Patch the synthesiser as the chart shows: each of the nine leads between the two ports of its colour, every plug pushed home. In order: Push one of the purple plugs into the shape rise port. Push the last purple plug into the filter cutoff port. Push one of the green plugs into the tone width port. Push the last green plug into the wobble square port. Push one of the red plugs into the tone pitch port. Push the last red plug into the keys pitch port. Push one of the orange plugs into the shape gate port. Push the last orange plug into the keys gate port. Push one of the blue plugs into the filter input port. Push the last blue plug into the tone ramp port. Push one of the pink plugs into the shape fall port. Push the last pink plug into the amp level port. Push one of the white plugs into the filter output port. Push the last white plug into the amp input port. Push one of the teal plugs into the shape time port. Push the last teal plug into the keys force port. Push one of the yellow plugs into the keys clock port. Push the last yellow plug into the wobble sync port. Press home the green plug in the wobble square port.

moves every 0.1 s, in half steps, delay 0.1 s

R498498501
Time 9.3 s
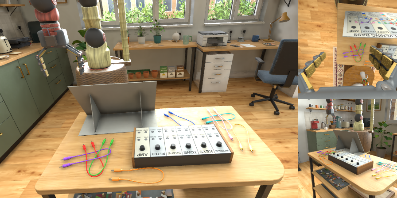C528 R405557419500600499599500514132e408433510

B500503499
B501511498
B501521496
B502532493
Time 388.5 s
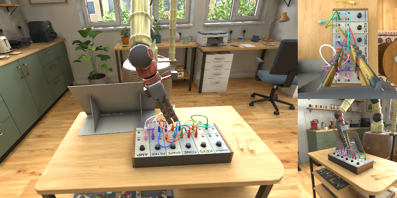C528 R515594393540592503510499400026e490464471

R530420532500414506500
R534428534500410506500
R535438536498408504500
R532446538495408504500
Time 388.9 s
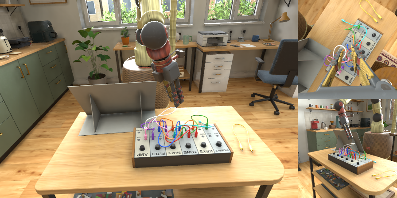C528 R521579399528593522565499424026e495459474

R531458537495408504500
R531464537497408503500
R531474537496410501500
R531482537494410500500
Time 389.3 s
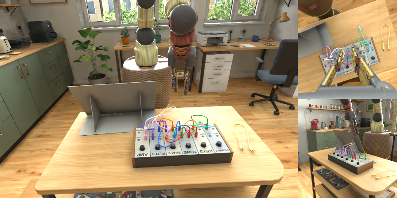C528 R528571407507595531598499481026e504456477

R531486537494410500500
R530490535496410498500
R530494535496410498500
R530496535495410497500
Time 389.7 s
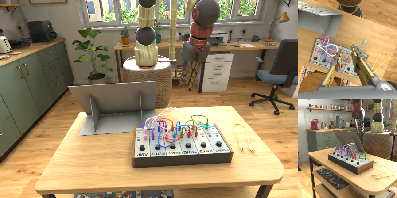C528 R535569414488596525589499545026e511453484

R530496535496412495500
R528498534498412494500
R528506534498410494500
R528512534498410494500
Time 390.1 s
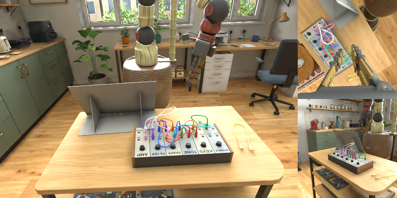C528 R542569421479597510543500590026e516448494

R530520532499412493500
R530530532501412492500
R531542531501410492500
R531556534502410493500
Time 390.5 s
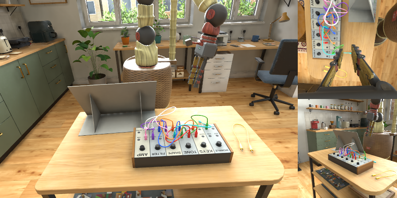C528 R549575427481598496479500598026e517446502

R533572533502412493500
R533588533503412495500
R531598531505414493500
R530604532506418495500
